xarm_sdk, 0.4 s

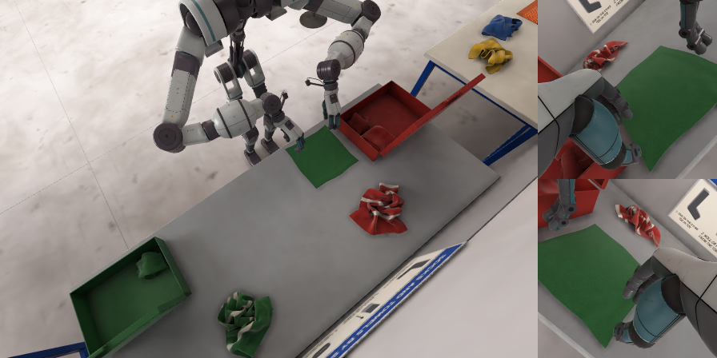R 551 -99 914, 0 0 -100, 98 18 0, 45, tips 21 25 153, 30 91 155, 6 91 155. L 566 120 917, 2 0 -100, -95 31 -2, 45, tips 21 -25 153, 30 -90 155, 6 -90 155. Base. Camera 1087 -549 1988, -38 20 -90, 59 80 -7
right.set_servo_cartesian([551.2, -98.9, 913.9, 179.8, 0.1, 100.6])
right.set_gripper_position(320)
right.move_thumb(21.4, 25.5, 153.1)
right.move_index(29.9, 90.5, 154.8)
right.move_middle(5.9, 90.8, 154.6)
left.set_servo_cartesian([565.8, 120.1, 916.9, -179.1, 0.4, -108.0])
left.set_gripper_position(320)
left.move_thumb(21.2, -25.2, 152.9)
left.move_index(30.0, -90.3, 154.7)
left.move_middle(5.9, -90.5, 154.5)
base.move(0.0, 0.0, 0.0)

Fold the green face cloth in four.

right.set_servo_cartesian([549.0, -93.6, 868.8, 179.1, 0.1, 98.4])
right.set_gripper_position(323)
right.move_thumb(20.9, 25.0, 153.2)
right.move_index(29.8, 90.7, 154.8)
right.move_middle(5.9, 91.0, 154.7)
left.set_servo_cartesian([564.1, 118.2, 870.6, -178.7, 0.7, -105.7])
left.move_thumb(20.9, -25.2, 153.0)
left.move_index(30.0, -90.5, 154.8)
left.move_middle(6.0, -90.7, 154.6)
base.move(0.0, -0.2, 0.0)
